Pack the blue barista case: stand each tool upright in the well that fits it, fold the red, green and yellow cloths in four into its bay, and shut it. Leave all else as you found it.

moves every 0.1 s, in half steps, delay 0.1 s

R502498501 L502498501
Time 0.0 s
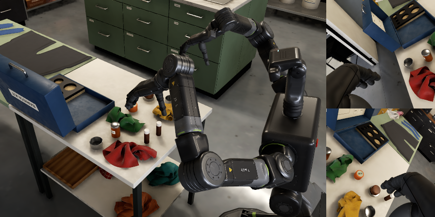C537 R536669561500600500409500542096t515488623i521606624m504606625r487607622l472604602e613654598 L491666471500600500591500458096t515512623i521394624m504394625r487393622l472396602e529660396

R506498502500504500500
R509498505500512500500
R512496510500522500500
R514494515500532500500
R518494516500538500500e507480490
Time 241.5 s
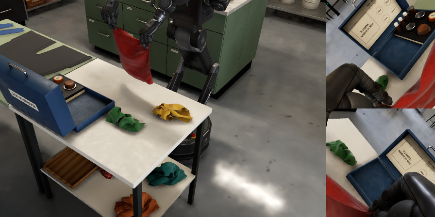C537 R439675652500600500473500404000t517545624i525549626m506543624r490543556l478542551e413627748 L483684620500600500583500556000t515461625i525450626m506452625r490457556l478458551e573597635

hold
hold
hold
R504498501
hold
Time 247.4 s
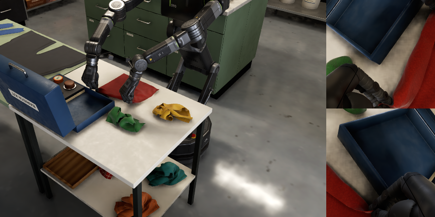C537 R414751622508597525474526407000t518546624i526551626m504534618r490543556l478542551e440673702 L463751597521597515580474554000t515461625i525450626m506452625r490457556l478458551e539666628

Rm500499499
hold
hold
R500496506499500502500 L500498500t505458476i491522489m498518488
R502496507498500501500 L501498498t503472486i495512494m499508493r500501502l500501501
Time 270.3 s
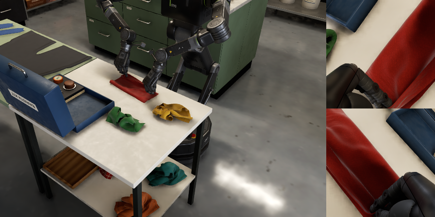C537 R451752663506599513460514409000t514549623i524552626m505537620r490544555l478542551e415668738 L491751620521597514582475552000t514463625i524453625m507450627r490457556l478458551e569659617

R489482488 L493484490
R481470480 L484476483498500501500e487482500
R478466477498500501500 L479470477
R475460472 L477466472497500503500
R473460471 L477466472
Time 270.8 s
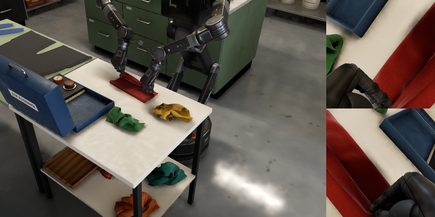C537 R447746658506599512460513409000t514549623i524552626m505537620r490544555l478542551e414665737 L487746616521597513582476552000t514463625i524453625m507450627r490457556l478458551e567656617

R473458471498500501500 L476468474499500504500
R474460474 L478468475499500504500
R474460474 L478466475497500503500
R475458472498500501500e501474490 L476466474497500503500
R475460472e501474490 L476466474
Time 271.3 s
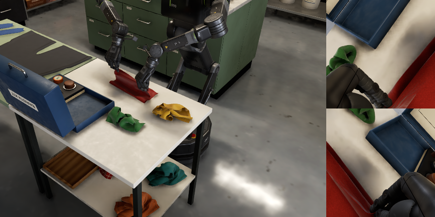C537 R440736650505599511460512409000t514549623i524552626m505537620r490544555l478542551e414659736 L481738609518598511583479552000t514463625i524453625m507450627r490457556l478458551e565653617

R475460472498498501500e500476492 L478468475497502503500
R473460471 L478468475
R474460474498500501500 L478468475497500503500
R479468479 L483472480e486488504
R486476485 L487478486
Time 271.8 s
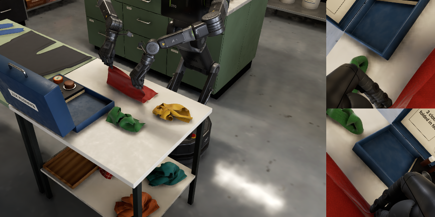C537 R433727643504600508460509409000t514549623i524552626m505537620r490544555l478542551e414654733 L474731602515598509583482552000t514463625i524453625m507450627r490457556l478458551e562651617

R492484491 L494488492499500502500
hold
hold
hold
hold
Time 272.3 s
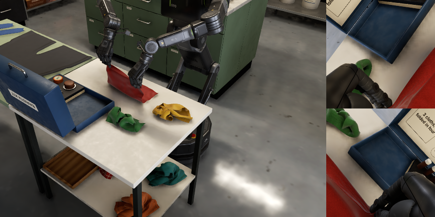C537 R431724641504600508460509409000t514549623i524552626m505537620r490544555l478542551e415652732 L473729600514599509583483552000t514463625i524453625m507450627r490457556l478458551e560650618

R501500502
R505504506 L505502506
R509510511 L508508509501500498500
R516518517 L513516512
R519524520 L516520517501500498500
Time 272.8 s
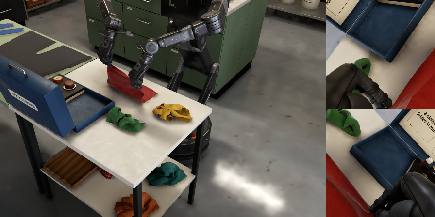C537 R432726642504600508460509409000t514549623i524552626m505537620r490544555l478542551e415653733 L474730601515598509583482552000t514463625i524453625m507450627r490457556l478458551e561650618

R521528523502500499500 L518522518501500498500
R519528522 L518520518501500498500
R519526522 L518522518503500497500
R521528523502500501500 L518522518
R521528523 L515522519
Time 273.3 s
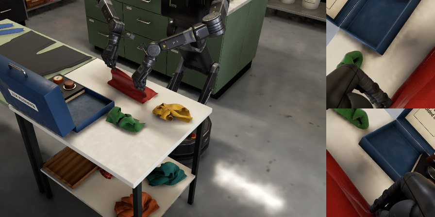C537 R437733647505599509460510409000t514549623i524552626m505537620r490544555l478542551e414657734 L478736605517598511583480552000t514463625i524453625m507450627r490457556l478458551e563652617

R521526523 L516520517501500498500
R521526523502500499500 L518520518e498506499
R519526522 L518522518501500496500e502502501
R519528522 L516522517
R521528523 L515522519502500499500
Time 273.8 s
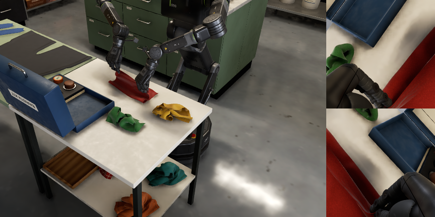C537 R442741653505599511460512409000t514549623i524552626m505537620r490544555l478542551e414661736 L482742610519597512582478552000t514463625i524453625m507450627r490457556l478458551e564654617

R521528523502500499500e502514501 L518522518502500499500
R521526523e502512499 L518522518501500496500
R521526523e502512501 L518522518
R519526522 L516520517501502498500
R515522519 L513516514502500499500
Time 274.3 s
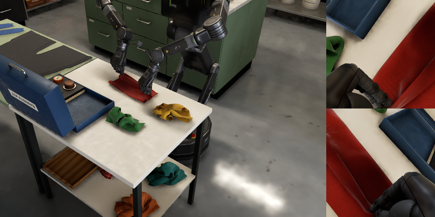C537 R447748658506599512460513409000t514549623i524552626m505537620r490544555l478542551e414665736 L486749614521597513582475552000t514463625i524453625m507450627r490457556l478458551e565657617

R513516514502500501500t503516492 L511512512
Rt503515493
R503502503t503514494 L504500501
hold
hold
